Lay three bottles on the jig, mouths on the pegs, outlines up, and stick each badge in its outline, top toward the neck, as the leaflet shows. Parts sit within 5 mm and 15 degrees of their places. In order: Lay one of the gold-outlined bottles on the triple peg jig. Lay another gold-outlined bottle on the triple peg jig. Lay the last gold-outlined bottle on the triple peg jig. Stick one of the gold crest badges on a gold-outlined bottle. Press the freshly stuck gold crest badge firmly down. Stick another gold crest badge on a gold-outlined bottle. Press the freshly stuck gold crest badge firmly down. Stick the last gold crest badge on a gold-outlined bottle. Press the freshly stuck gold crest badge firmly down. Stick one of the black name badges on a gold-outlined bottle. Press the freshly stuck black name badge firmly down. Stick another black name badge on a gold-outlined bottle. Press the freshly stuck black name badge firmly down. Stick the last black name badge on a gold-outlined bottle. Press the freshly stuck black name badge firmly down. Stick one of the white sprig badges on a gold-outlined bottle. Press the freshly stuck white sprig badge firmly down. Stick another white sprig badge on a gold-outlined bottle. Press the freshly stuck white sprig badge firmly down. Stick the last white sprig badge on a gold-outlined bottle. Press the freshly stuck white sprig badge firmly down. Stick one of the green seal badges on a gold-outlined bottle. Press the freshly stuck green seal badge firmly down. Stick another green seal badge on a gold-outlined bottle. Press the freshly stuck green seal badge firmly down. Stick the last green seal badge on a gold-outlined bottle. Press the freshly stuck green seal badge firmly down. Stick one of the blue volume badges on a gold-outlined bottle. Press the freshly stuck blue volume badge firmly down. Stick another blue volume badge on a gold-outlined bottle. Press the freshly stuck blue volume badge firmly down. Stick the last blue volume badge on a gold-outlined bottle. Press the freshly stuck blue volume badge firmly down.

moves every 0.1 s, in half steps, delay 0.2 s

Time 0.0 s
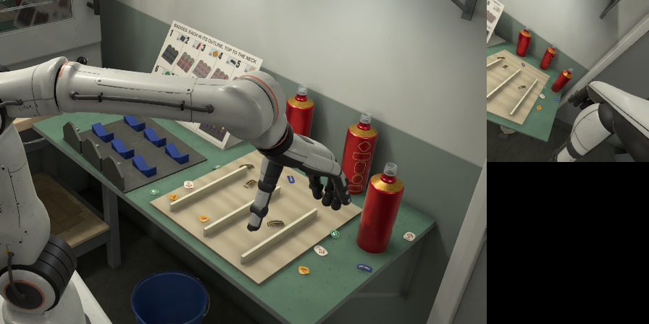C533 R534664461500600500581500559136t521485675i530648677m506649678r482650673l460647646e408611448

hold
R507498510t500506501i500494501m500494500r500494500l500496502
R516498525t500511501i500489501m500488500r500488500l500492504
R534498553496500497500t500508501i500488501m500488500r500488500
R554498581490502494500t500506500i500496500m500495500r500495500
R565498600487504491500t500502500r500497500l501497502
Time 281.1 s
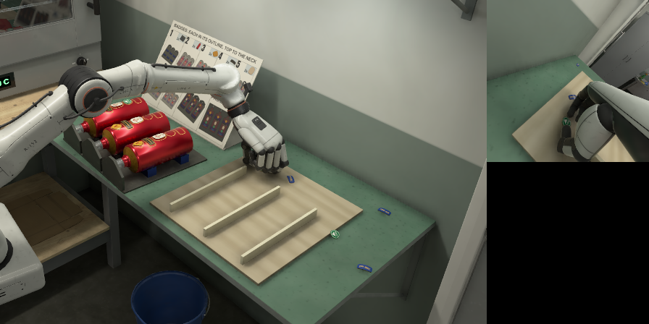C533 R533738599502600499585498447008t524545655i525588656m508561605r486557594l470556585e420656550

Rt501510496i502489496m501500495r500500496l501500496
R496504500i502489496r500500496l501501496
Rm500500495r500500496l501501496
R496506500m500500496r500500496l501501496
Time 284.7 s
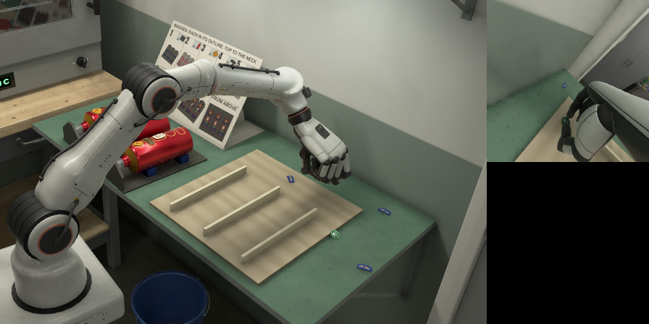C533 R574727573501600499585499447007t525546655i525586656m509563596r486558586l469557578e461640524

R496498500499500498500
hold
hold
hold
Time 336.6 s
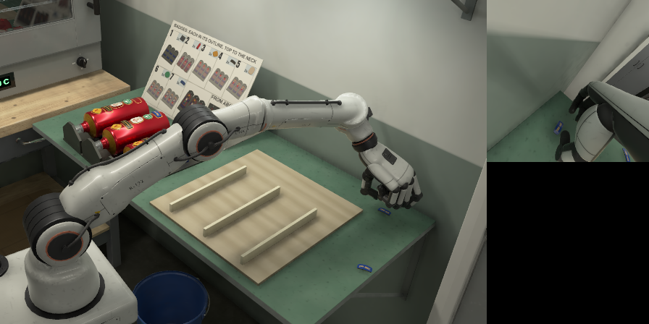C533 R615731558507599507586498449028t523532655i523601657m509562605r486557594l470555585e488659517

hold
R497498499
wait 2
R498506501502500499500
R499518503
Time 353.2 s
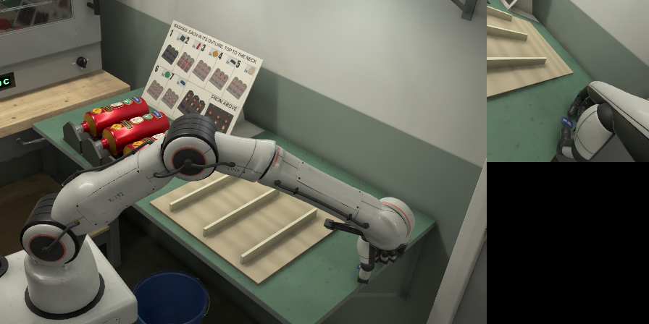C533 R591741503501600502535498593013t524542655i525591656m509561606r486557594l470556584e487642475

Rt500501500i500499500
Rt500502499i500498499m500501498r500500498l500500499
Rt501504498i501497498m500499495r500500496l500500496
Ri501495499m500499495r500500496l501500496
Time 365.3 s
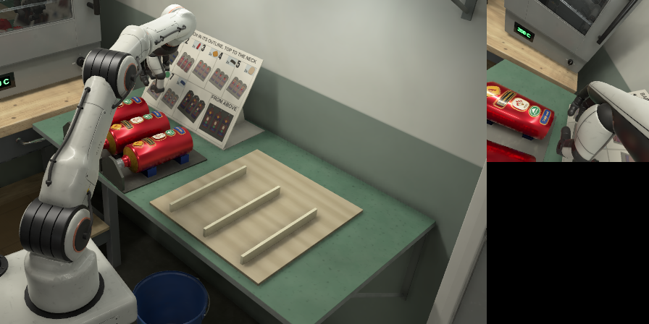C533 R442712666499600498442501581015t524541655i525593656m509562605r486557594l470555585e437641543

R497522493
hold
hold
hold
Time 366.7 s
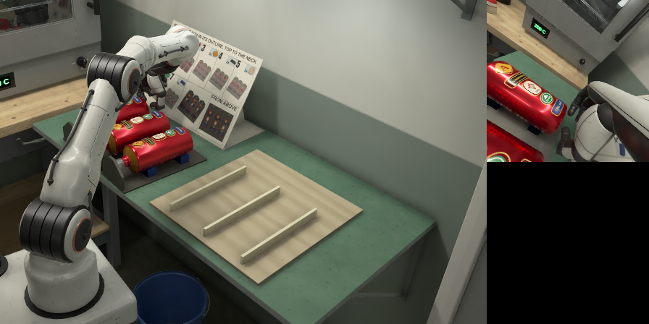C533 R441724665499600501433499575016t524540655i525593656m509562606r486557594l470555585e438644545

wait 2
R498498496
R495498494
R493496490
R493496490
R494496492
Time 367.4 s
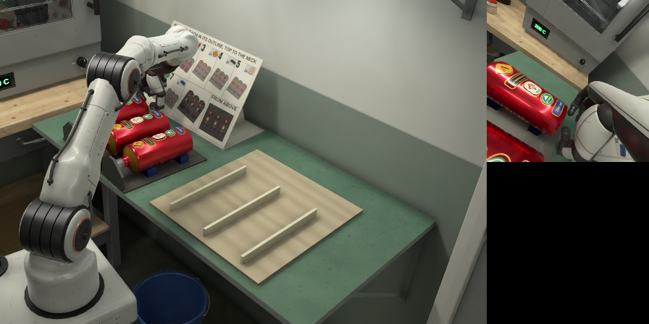C533 R441724665499600501433499575016t524540655i525593656m509562606r486557594l470555585e438643545

R492500493
R494498492
R495496494
hold
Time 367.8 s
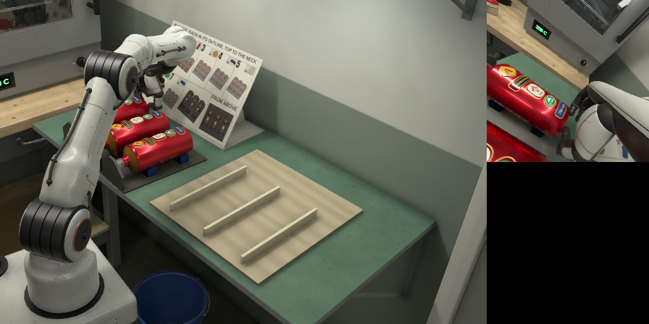C533 R439724664499600501433499575016t524540655i525593656m509562606r486557594l470555585e437641544

R496498495
Rt501500500
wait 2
R495496494t502500500
R494496492
R494498492
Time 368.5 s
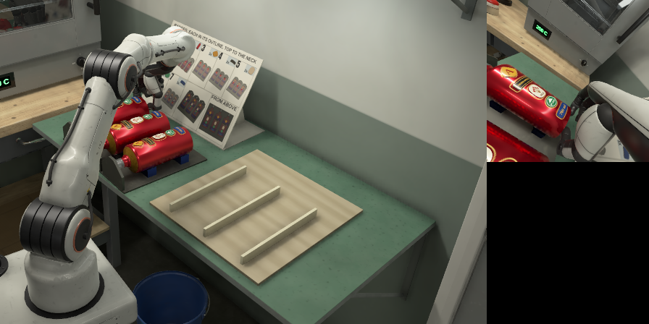C533 R439724663499600501433499575016t523540654i524593657m509562606r486557594l470555585e437641543

R495498494
Ri500499500
R496498495
hold
hold
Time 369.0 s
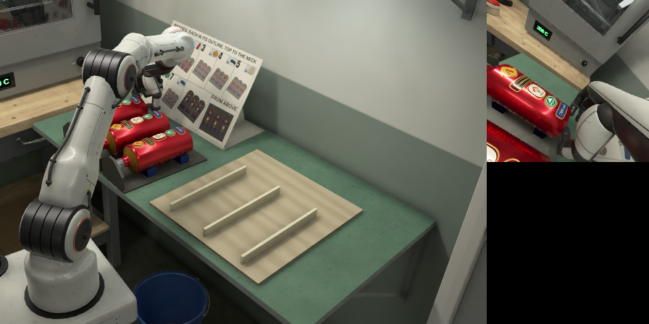C533 R438724662499600501433499575016t524540654i524593657m509562606r486557594l470555585e436640543

R506498504
R513496509
R510482506
R503464496t499500500
R496436478
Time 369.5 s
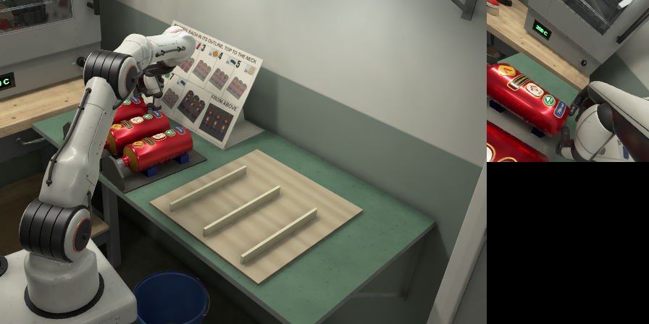C533 R439724664499600501433499575016t525540655i524593657m509562606r486557594l470555585e437642544

R493414461t499497500i500503500
R486402442t499492501i499508500
R482406429t496487509i497513509
R479408422t496487517i497516520
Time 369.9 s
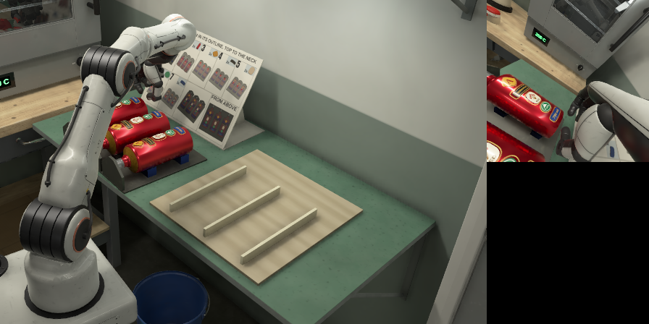C533 R439712660499600501434498575016t524540655i524593657m509562606r486557594l470555585e436636539

R478414420t498488519i498512519
R479426423498498501500t502494512i500506510
R481438432t501498505
R486458451t500499501
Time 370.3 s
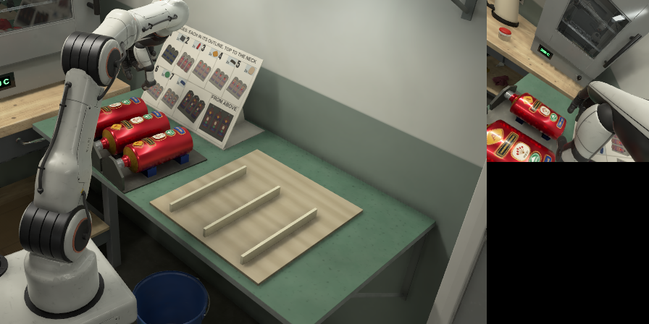C533 R435692644499600502434498575042t520524671i521612676m509562606r486557594l470555585e431622522

R492474468t499500500
R495490485t500498500
R499496494
hold
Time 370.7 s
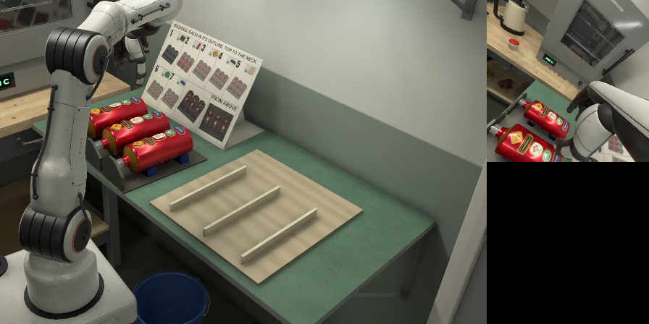C533 R432682633499600503433497574045t521521676i521613678m509562606r486557594l470555585e428617511

hold
hold
hold
hold
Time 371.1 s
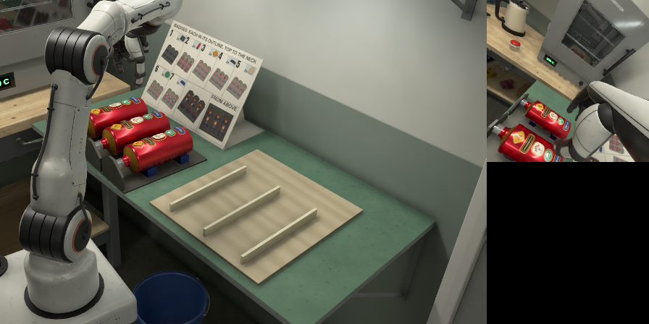C533 R432682633499600501433498574046t522520676i521613678m509562606r486557594l470555585e428617512

hold
hold
hold
hold
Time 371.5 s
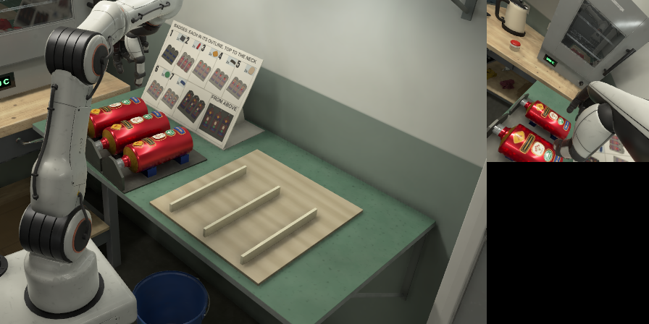C533 R432682633499600501433498574046t522520676i521613678m509562606r486557594l470555585e428617512

hold
hold
hold
hold
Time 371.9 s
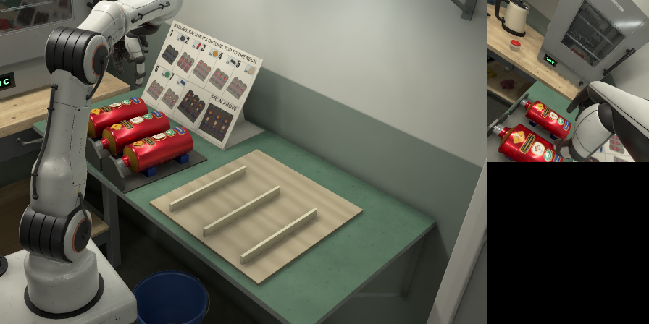C533 R432682633499600501433498574046t522520676i521613678m509562606r486557594l470555585e428617512

done
